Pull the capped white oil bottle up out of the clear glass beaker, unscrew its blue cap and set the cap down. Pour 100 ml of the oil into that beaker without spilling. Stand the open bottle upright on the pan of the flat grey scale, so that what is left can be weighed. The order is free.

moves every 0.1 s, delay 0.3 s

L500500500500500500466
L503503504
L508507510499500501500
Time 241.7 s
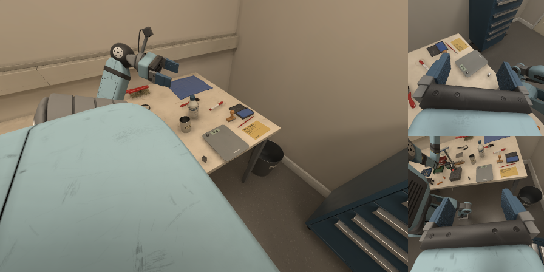C547 R607539278437537569576509564094e623594178 L472552382594532490486509401094e390610330

L512513520499500504500
L514520531500500507500
L514526540501499510500
L513529545502498513500
L512531547503497515500
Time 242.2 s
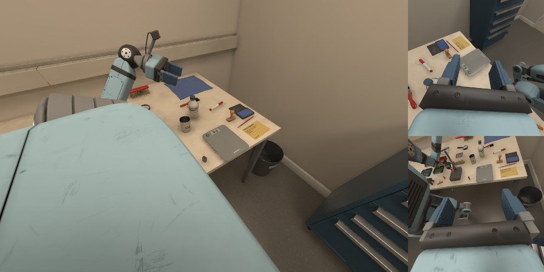C547 R607539278437537569576509564094e623594178 L476558391592537489485507401060e390607335

L511532548503497516500
L509532547503498518500
L507533545503499521500
L504530537504500523500
L501525528505502524500
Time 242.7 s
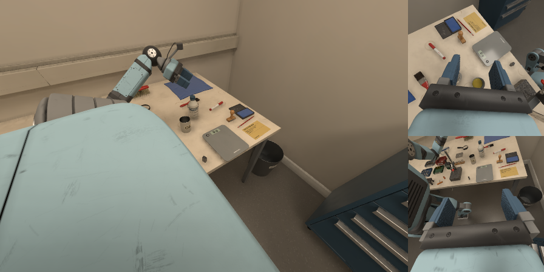C547 R607539278437537569576509564094e623594178 L483573414580559494487507401060e389596348

L500520520505503524500
L499515514504504524500
L497512510504505523500
L496511508503505523500
L497510507503506522500
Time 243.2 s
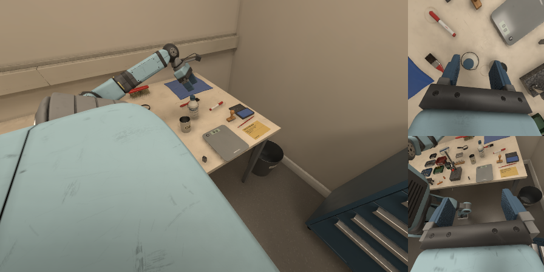C547 R607539278437537569576509564094e623594178 L484588430547588497479508402060e390573365

L498510506503506520500
L498510505502504516500
L498509503501503511500
L498507501500502506500
L499503500500501502500
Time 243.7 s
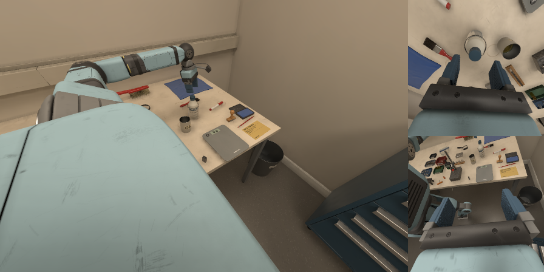C547 R607539278437537569576509564094e623594178 L483594435505600500467501406060e397548378

L500500500
hold
hold
L500504500
L499510500
L498516500
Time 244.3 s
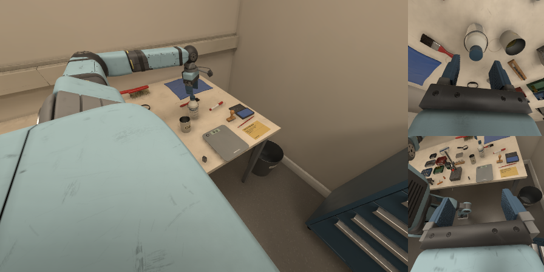C547 R607539278437537569576509564094e623594178 L482596435500600500465500406060e399545379

L499521500
L500521500
L500517500
L499510500
L499504500
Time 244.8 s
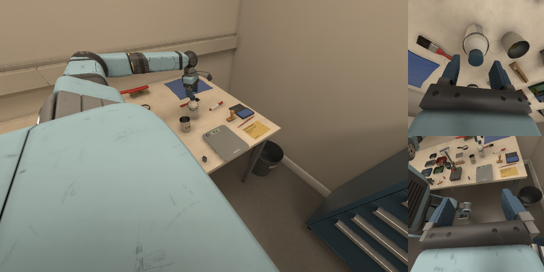C547 R607539278437537569576509564094e623594178 L482603435500600500465500406060e399544380

hold
hold
L500499500500500500460
L500499500500500500460
L500500500500500500460
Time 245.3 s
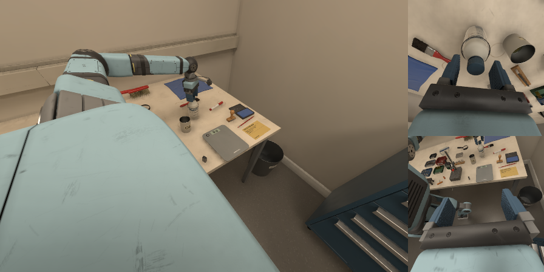C547 R607539278437537569576509564094e623594178 L481608435500600500465500406060e400543380

L500500500500500500460
L500500500500500500464
hold
hold
L501494500
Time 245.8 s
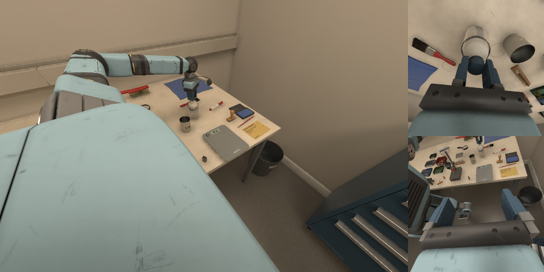C547 R607539278437537569576509564094e623594178 L481608435500600500465500406030e400543380

L501484500
L500472500
L500461500
L500455500e499498500
L501454500e500496500
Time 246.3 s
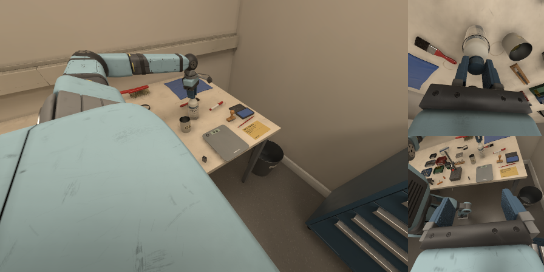C547 R607539278437537569576509564094e623594177 L482603435500600500465500406030e399544379

L504456497501505498500
L510457494502512493500
L513469491504522490500
L515482490507533488500
L516491489509540488500e494514494
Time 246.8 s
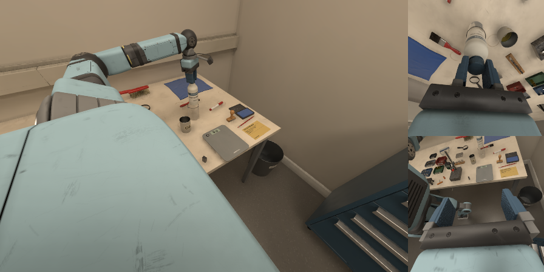C547 R607539278437537569576509564094e623594178 L483579434503600501459502409030e399546379

L516495489510543489500e495511495
L516497488512544491500e497511496
L517498488515544493500e497511496
R498503504 L517499487517544494500e498508497
R494509509500499501500 L517500485517545494500e498507497
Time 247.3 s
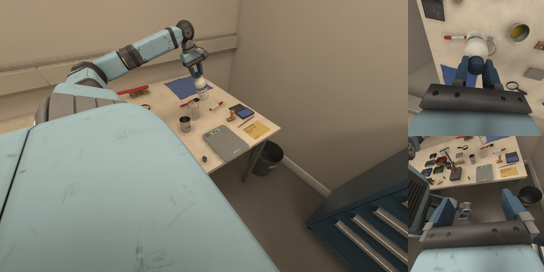C547 R607539278437537569576509564094e623594178 L491571428527596505413526458030e396552377

R488516518 L518501485518545495500
R483523527500499501500 L519501485520545496500
R479529533500498501500 L519502484521546497500
R477532536502498501500 L519503483521545498500
R476534538504500499500 L520503482522545498500
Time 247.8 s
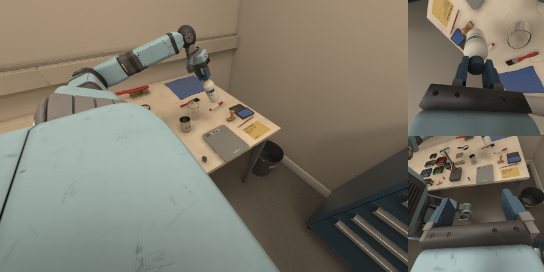C547 R603544284436536568575510565094e621596180 L501572420542591506419534548030e395556375

R476535538506501498500 L520503481523545498500e503489504
R476534538507502497500 L520503481523545499500
R477534538507503496500e476520519 L519504481524545500500
R477534539507503496500e475519519 L519504480524545500500
R477534539507503496500e475517519 L518505481524544501500
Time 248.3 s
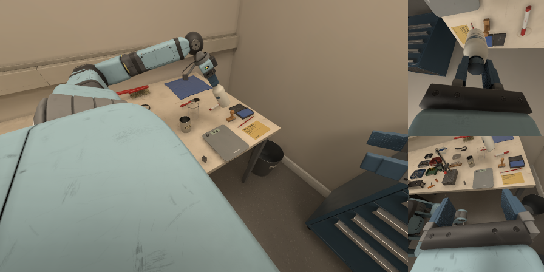C547 R590563305435532569574504567094e612605191 L513574411549587503490502600030e397554376

R477534539507504495500e475516518 L517505481524544504500
R477534539507505494500e474514518 L516504482523543506500
R478534539508506494500 L515504482523543507500
R478534539508507493500 L515504483522544506500
R478532540509507491500 L515504483521545505500e521468507
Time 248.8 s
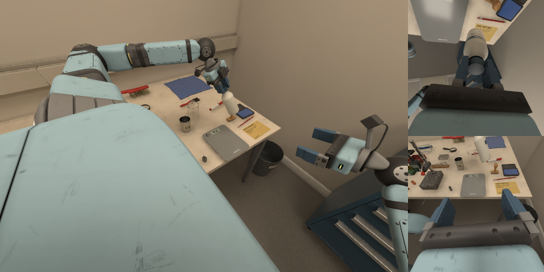C547 R577582327442527577578489562094e599615202 L523577400547588501568463563030e402540381

R478531541509508491500 L515503482520546504500e520475506
R480527539507508493500 L515503481519547502500e521480505
R483520534504506497500 L516502480519547501500e520483505
R487513528502504499500 L517501477517546500500e522482504
R491508522 L519501471515544500500e525480504
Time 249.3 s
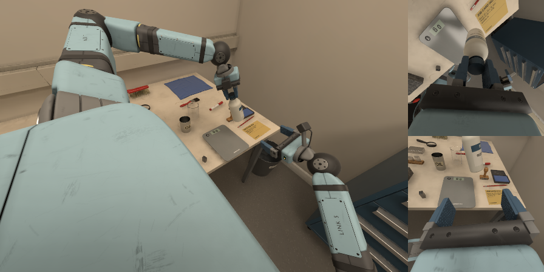C547 R565600349456522587582469549094e583621213 L532580390538592501589464472030e414520386

R493505519 L520499467511533499500
R492504519 L519496466505518498500
R492504518 L515494470501507498500
R494504515 L510494477
R496502510 L506496485
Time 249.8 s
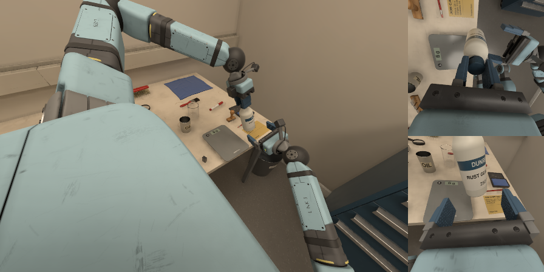C547 R558606363461520590583466544094e575620224 L542581375538592498543480412030e428509388

hold
hold
hold
L500499500
R500500500500500500460
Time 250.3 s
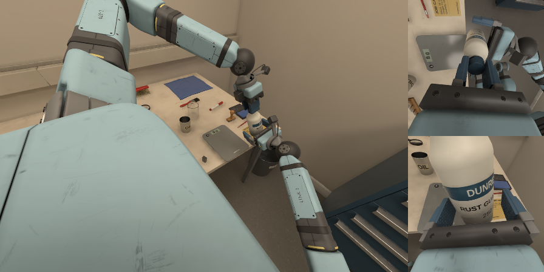C547 R556607369461520590583466544094e572617230 L546579366539592497539480410030e436503388

R500500500500500500460
R500500500500500500460
R500499500500500500460
R500499500500500500460
R499500500500500500490
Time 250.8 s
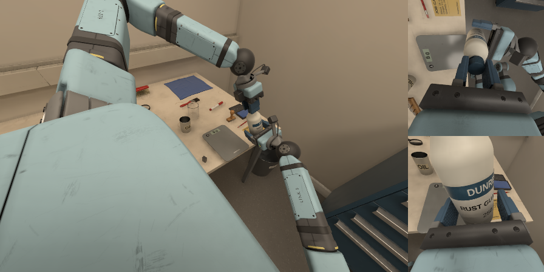C547 R556607369461520590583466544068e572617229 L546579366539592497539480410030e436503388

R499500500500500500490
R500500500500500500490
L500499500500499499500
L500499500497492500500
L500499500493484500500
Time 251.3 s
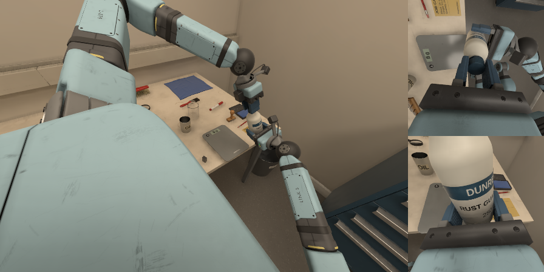C547 R556607369461520590583467544057e572617229 L546579366539592497539480410030e436503388

L501499500488472500500
R500500500 L500499500484462501500
L500499500482457501500e500499499
L500499500481455501500
L500499500480455501500
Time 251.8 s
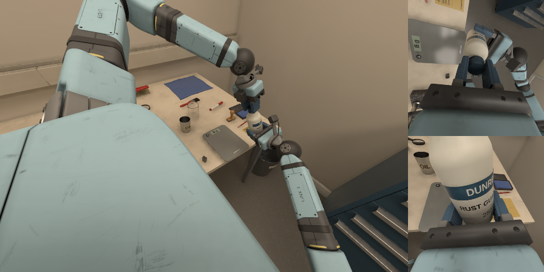C547 R556607369460521589583467545057e573617230 L546579366539592497570468436030e436502388

L500499500481455501500
L500499500481455501500
L500499500480455501500
R500499500501500500500 L499499500480455501500
L500499500480455502500e502497499
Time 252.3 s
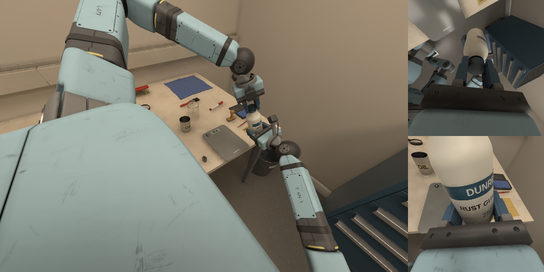C547 R556607369461521590583466544057e572617230 L546578366540592497591461515030e436500387

L500499500480456502500
L499500499480456501500
L499500499480455501500
L500499499480456502500
L500499499479456502500
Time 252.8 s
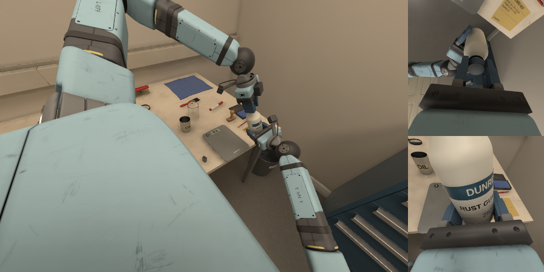C547 R556607369461521590583466544057e572617230 L546578366539592497543484589030e437498386

L499500499479456501500e501497498
L499500499480456501500e501496498
L499499499480455501500
L500499499479455501500
L500500499479456501500
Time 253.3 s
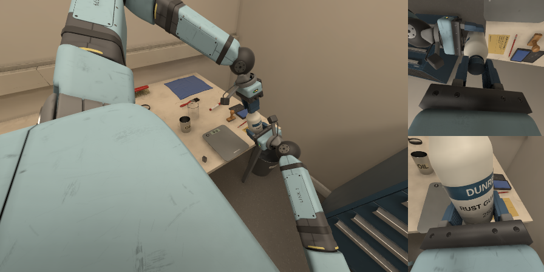C547 R556607369461521590583466544057e572617229 L546578366539592497459520589030e439493385

L500500499480456501500
L500499499480456501500e503492496
L500499499480455501500
L500499499480456501500
L499497499481459500500
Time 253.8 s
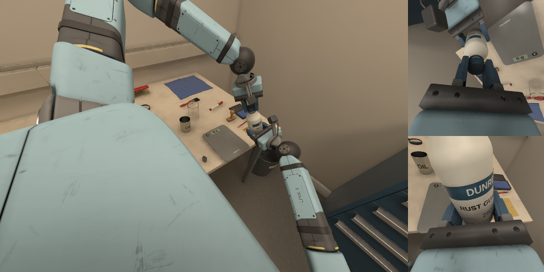C547 R556607369461520590583466544057e572617229 L546578366539592497409539515030e441488382

L498494499484465500500
L498494499488474500500
L498496500493483501500
L499498500497492501500
L500500500499498500500
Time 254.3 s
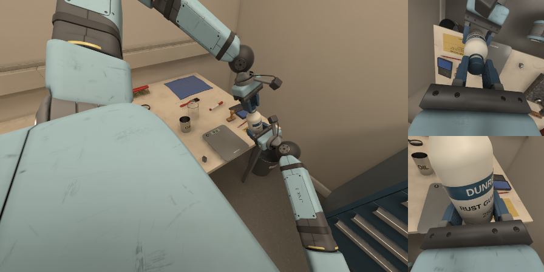C547 R556607369461520590583466544057e572617229 L545577366540592496428529437030e442482379

L500500500
hold
L499498500
L496491500
L490484502501501500500
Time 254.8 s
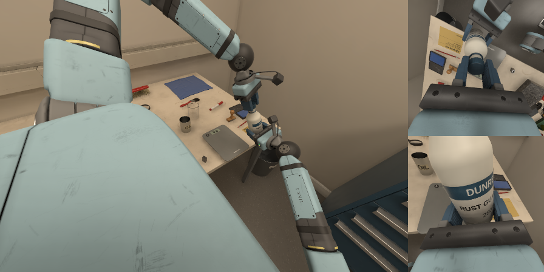C547 R556607369461520590583466544057e572617229 L545576366539592496435525428030e442480378

L476484511504507500500
L464491519509516501500
R499499500500499501500 L458500525515526503500
R499498499500498502500 L457507527519534507500
R500498498500498503500 L459511525520535512500
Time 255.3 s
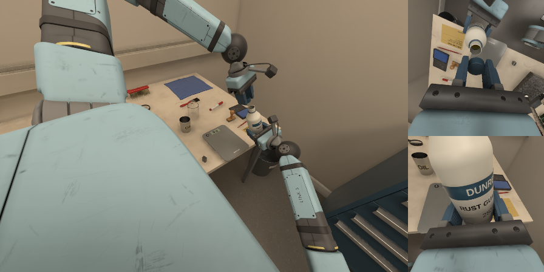C547 R556607369461520590583466544057e572617230 L537570369539592497429528435030e432483378

R499497497500498503500 L462512524519534515500
R498496497500497504500 L462512525517533518500e492492492
R497495497500495506500 L460513526514532519500e497486490
R497495496499495507500 L458515526510532520500
R497495495499495507500 L456517527507533521500
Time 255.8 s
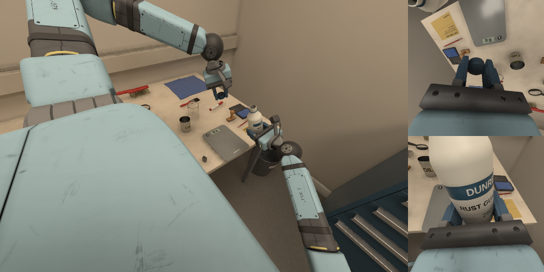C547 R555606368456518588583471547057e572617229 L513575385521597510402520506030e410495375

R497494495500494508500 L454519529503534522500
R497493495500493508500 L452521530500534521500e501492496
R497493494499493508500 L452522530496534518500e500495497
R497493494499494509500 L453523529493534516500e498500499
R497495495499494508500 L454525529491533513500e498505501
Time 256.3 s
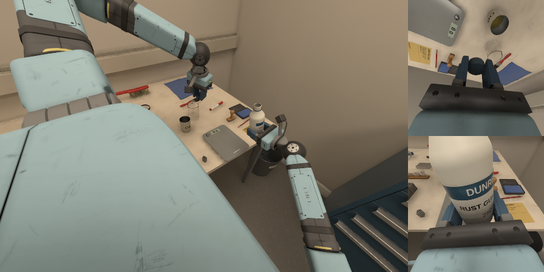C547 R553603366445512583581482556057e572617230 L491584398495599516421486560030e408491372

R497495496500494507500 L454527529489533511500
R498495496500495506500 L456528527489533508500
R497496497499496505500 L459529526489533504500
R498496498499497504500 L462530525489534500500
R498497498500498503500e503499500 L465532523490533497500
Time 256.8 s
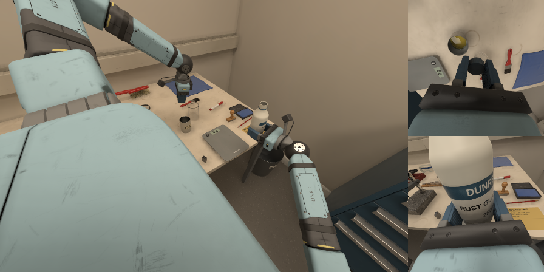C547 R552600363435504576576494565057e570617230 L466598414479597509478487597030e405493371

R499498498500498502500e507498499 L468534522492531493500
R500498499500498502500e507498499 L470537520494528490500
Re504498500 L474542518497520489500
L479545515499511491500
R500500500 L487541509500504494500
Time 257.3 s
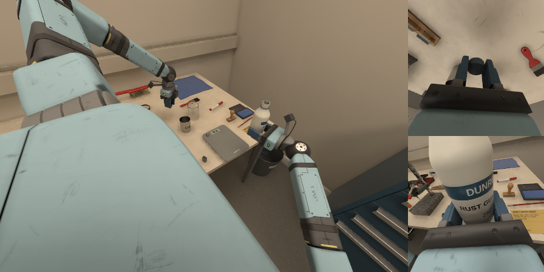C547 R551598362431500572572500569057e572616231 L445618428490600501543504590030e399505373

L495533503500501497500
R500499499 L499524501
L499518500
L499512500
L500508500
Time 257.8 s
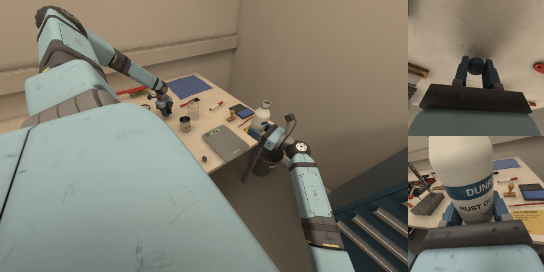C547 R551598362431500572572500569057e572616231 L439638432501600500552500585030e398518376

L501504499
hold
L500501500
hold
L500502500500499500540
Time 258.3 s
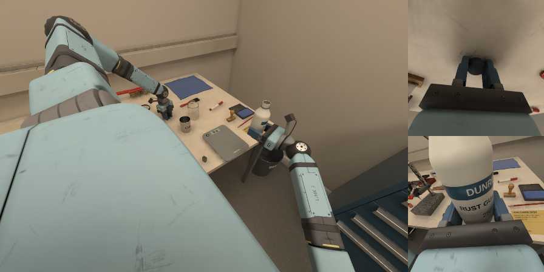C547 R551598362431500572572500569057e572616231 L439643432500600500552500585030e398523378

L500502500500499500540
L500502500500500500540
L500501500500500500540
L500499500500500500527
hold
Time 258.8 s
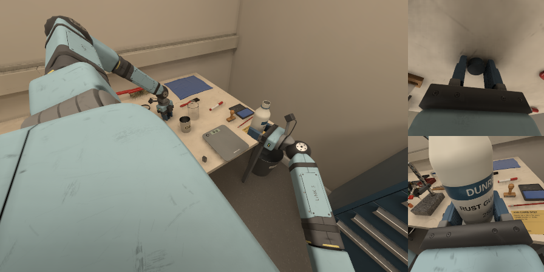C547 R551598362431500572572500569057e572616231 L439643432500600500552500586047e398523378

L500500500
hold
L500498500
L500489500
L501478499
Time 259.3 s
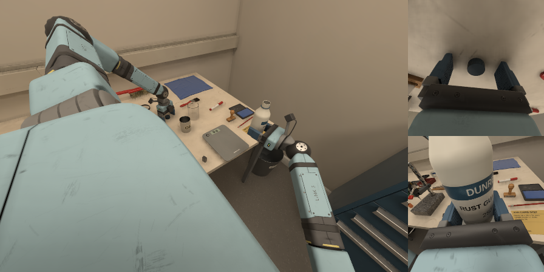C547 R551598362431500572572500569057e572616231 L439643432500600500552500586085e398523378

L506466495501503501500
L513458489503507502500
L522461482508517504500e503462490
L530468477512527506500
L533474475514533506500
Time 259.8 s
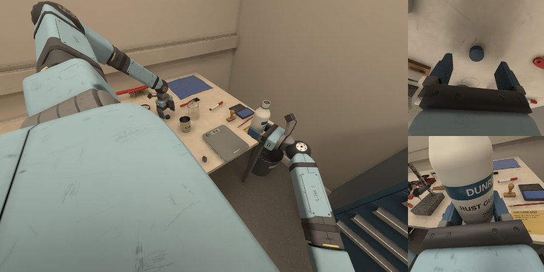C547 R551598362431500572572500569057e572616230 L441631431499600502555499584085e398516375

L533478475515535505500
L535480474516534503500
L538481473516534501500
L540481471515533499500
L540482471514532497500e490502494
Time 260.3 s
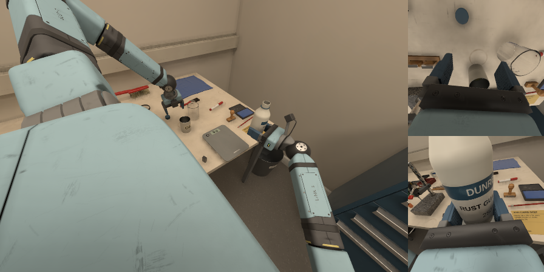C547 R551598362431500572572500569057e572616231 L457616418498596528591490540085e400498371

L540483471514531495500
L541483470514529494500
L541484470514527493500
L541485470514527491500
L540485471513525489500
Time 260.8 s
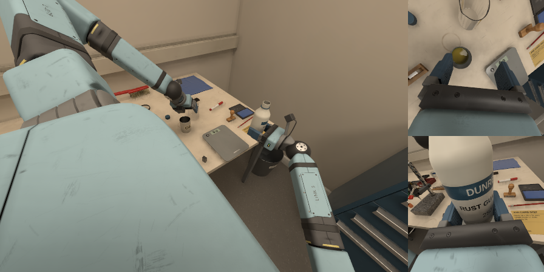C547 R551598362431500572572500569057e572616231 L480605401527584548596483475085e397496368

L540486471512524488500
L539486472512523488500
R500500500 L538487472512522487500
L537487473512521486500
L536488473512521485500
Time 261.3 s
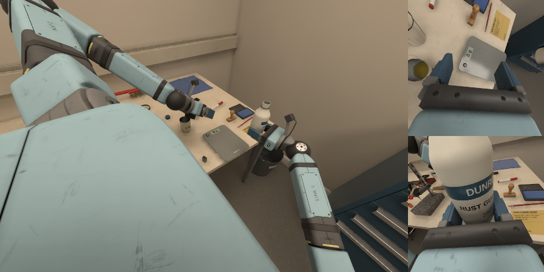C547 R551598362431500572572500569057e572616231 L503597384564562545568481429085e393507369

L535488475512520485500
L533489476512519485500
L531490477512518484500
L531490478511517484500
L535491479509515486500
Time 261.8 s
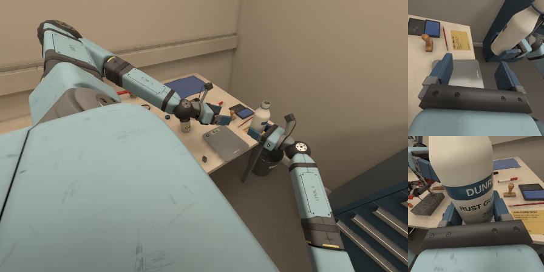C547 R551598362431500572572500569057e572616231 L523590370591532524530487405085e394525375

L537493481506511489500
L535496489503506494500
L532499496
L531501500
L530502501
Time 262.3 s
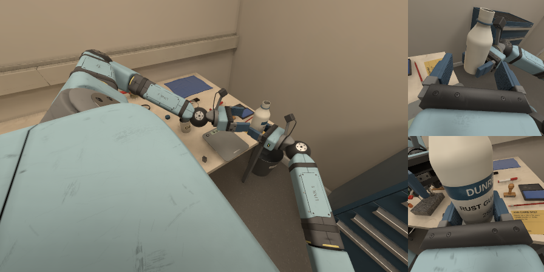C547 R551598362431500572572500569057e572616230 L544585358600505501501500400085e407548384

L525501500
L518501500
L509500500
hold
hold
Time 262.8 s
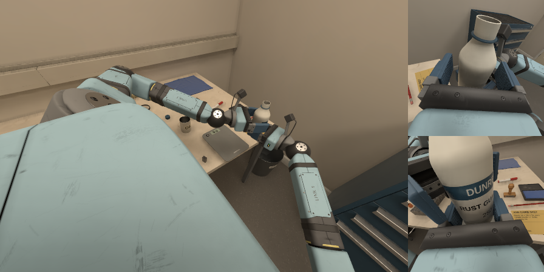C547 R551598362431500572572500569057e572616230 L558586358600505501501500400085e418559387

L500500500500500500460
L500500500500500500460
L500500500500500500460
L500500500500500500460
L500500499500500500460
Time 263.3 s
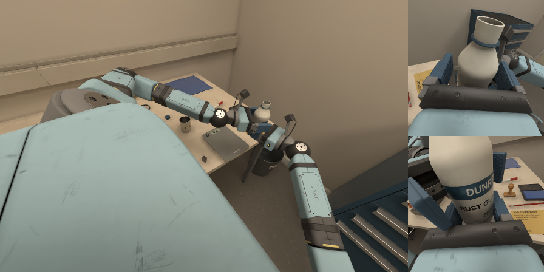C547 R551598362431500572572500569057e572616231 L559586358600505501501500400085e420560388

L499500499500500500490
L499500499500500500490
L500500499500500501490
hold
hold
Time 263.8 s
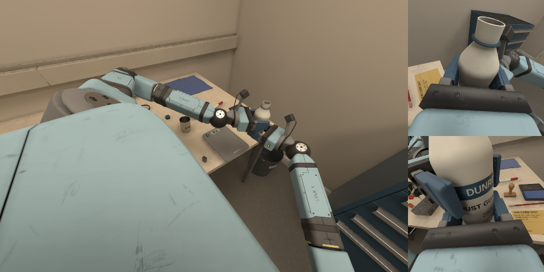C547 R551598361430500572572500570057e572616230 L559586358600505501501500400056e420560387

hold
hold
R500500501500501499537
hold
hold
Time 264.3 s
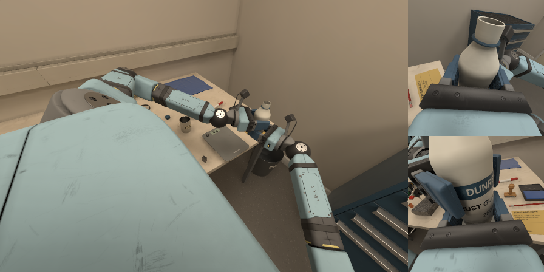C547 R551598361430500572572500570057e572616230 L559586358600505501501501400056e420560387

hold
hold
hold
R501500498 L498499501
R505500494 L493496507500499500500
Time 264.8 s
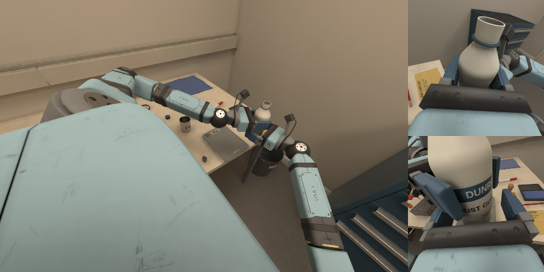C547 R551598362431500572572500569094e572616231 L559586358600506501501500400056e420560388

R511500489 L487493514500498500500
R516500483 L477491522500495500500
R518500480 L469490530500492499500
R519499480 L463491536500488499500
R519500481 L459494540500485500500
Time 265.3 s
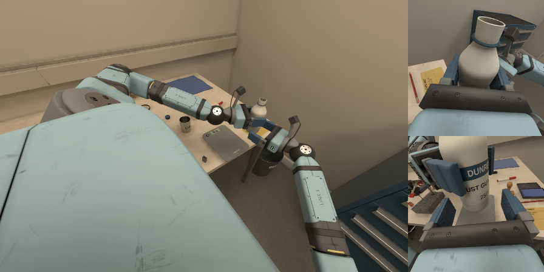C547 R554598358431500572572500569094e574617228 L555584363600506504504500400056e417557387

R515500484 L457496541500484500500
R510500488 L457498540500484500500
R505500494 L457500540500484500500e478469484
L456502541500484500500e480475483
R500500500 L456504541503484502500
